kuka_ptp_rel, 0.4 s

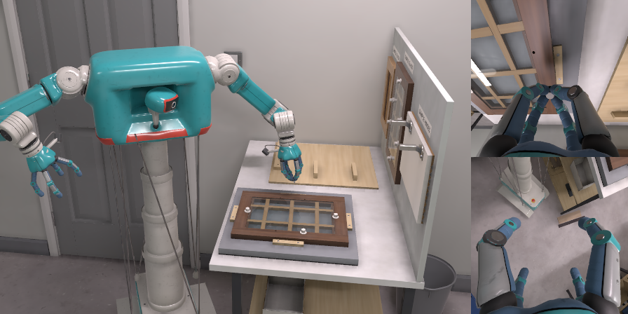R joints 31 69 -19 109 100 -94 41, 392 -332 1068, -6 42 -91, 100 -3 -8, 112, tips 0 -63 123, 63 0 123, 0 62 123, -63 0 123. L joints -14 46 8 129 39 -102 30, 281 467 920, 16 14 -98, -96 -21 -19, 8, tips 0 11 123, 10 0 124, 0 -11 124, -13 0 123. Torso joints 552. Base. Camera 1846 -202 1769, -88 25 -41, 28 96 -1

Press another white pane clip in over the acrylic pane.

R: PTP_REL {A1 0.03, A2 -0.03, A3 -0.03, A4 -0.05, A5 -0.02, A6 -0.01, A7 -0.02}
R: GRIP(111.8)
L: PTP_REL {A1 15.56, A2 -5.63, A3 -9.92, A4 -7.39, A5 -5.26, A6 -2.15, A7 6.50}
L: GRIP(0.0)
L: SET_middle({middle_x -1.0, middle_y -0.5, middle_z 0.5})
